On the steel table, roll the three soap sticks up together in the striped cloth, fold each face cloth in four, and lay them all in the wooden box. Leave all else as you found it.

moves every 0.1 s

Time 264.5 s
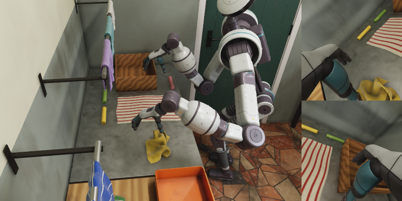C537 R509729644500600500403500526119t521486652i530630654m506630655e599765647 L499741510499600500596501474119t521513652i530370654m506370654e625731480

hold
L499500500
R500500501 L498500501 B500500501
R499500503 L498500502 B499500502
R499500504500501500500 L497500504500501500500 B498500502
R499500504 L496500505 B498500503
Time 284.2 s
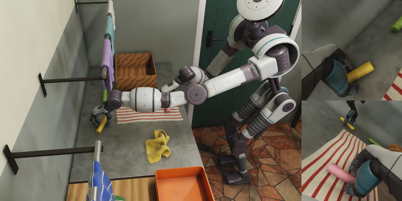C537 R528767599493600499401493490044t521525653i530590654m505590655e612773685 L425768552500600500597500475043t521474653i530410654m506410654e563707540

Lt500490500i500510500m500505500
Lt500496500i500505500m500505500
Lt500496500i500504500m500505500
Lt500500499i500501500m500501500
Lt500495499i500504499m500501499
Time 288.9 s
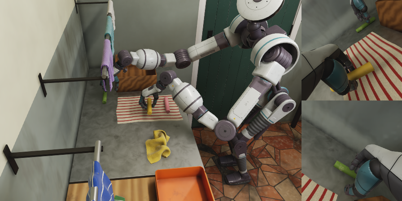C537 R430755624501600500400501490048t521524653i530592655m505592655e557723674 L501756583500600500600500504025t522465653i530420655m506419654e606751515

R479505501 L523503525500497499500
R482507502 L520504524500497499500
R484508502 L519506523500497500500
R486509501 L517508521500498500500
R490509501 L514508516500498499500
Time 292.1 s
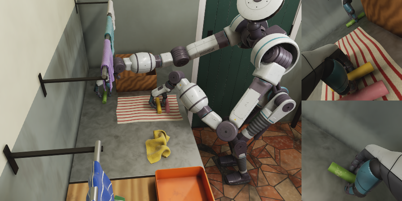C537 R419769625500600500400500490043t521526653i530589655m505589655e553714665 L514767598500600500600500510025t522465653i530420655m506419654e612760523

Rt500505500i500495500m500494500 Lt500498500i500502500m500501500
Rt500505500i500495500 Lt500501500i500499500m500499500
Rt500505500i500495500m500494500
Rt500505500i500495500m500495500 Li500499500m500499500
Rt500504500i500496500 Lt500501500i500499500m500498500
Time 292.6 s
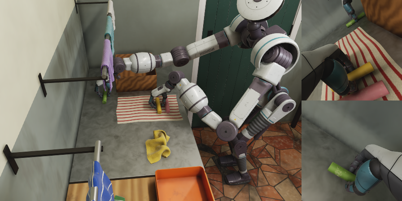C537 R419769625500600500400500490028t522533653i530582655m505581655e553714665 L514767598500600500600500510028t521467653i530419655m506418654e612760523

Rt500501499i500499499m500499499 Lt500502500i500497500m500497500
Rt500504499i500498499m500499499 Lt500503500m500498500
Rt500508498i500496499m500498499 Lt500502500
Li500498500
Rt500508498i500495499m501496499 Lm500499500
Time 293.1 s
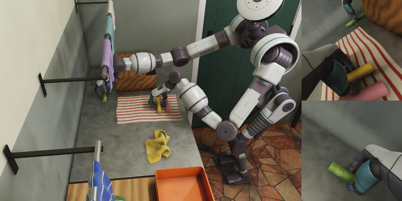C537 R419769625500600500400500490025t522535653i530581654m505581654e553714665 L514767598500600500600500510034t521469653i530415655m506415654e612760523

Lt500501500
hold
Ri500495499m500496499
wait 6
R500497500 L500497500
R500495500 L500493500
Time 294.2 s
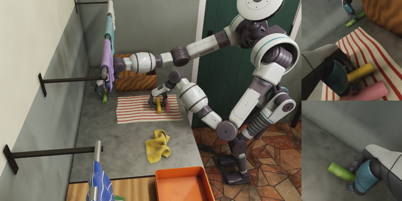C537 R419768625500600500400500490025t522535653i530580654m506580655e553714665 L514767598500600500600500510035t521470653i530414655m506414654e612760523

R500492500 L500488500
R501491500 L500486500
R500490500 L500485500
R500490499 L500486501
R501490499 L500487500
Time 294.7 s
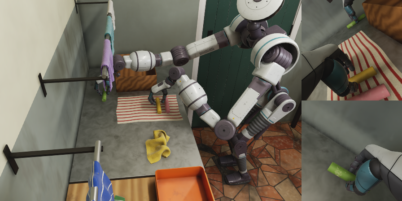C537 R419763625500600500400500490025t522535653i530580654m506580655e553713665 L514760599500600500600500510035t521470653i530414655m506414654e609758524

R503491498 L501489498
R509492496 L505491489
R517492493 L509492477499501500500
R528492490t501508499 L515492462500502500500e518495466
R537492487 L519493453500502500500e525494457
